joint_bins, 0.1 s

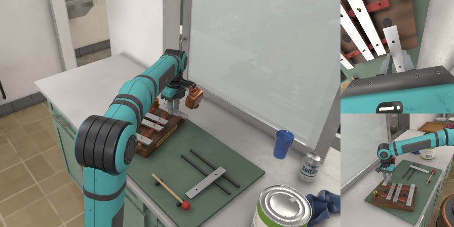R joints -28 10 89 0 79 110, 687 327 117, 1 1 -100, 99 12 1, 28. Camera -77 -397 865, 58 56 -59, 70 -71 1

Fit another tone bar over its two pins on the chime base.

123 130 126 128 128 130 0
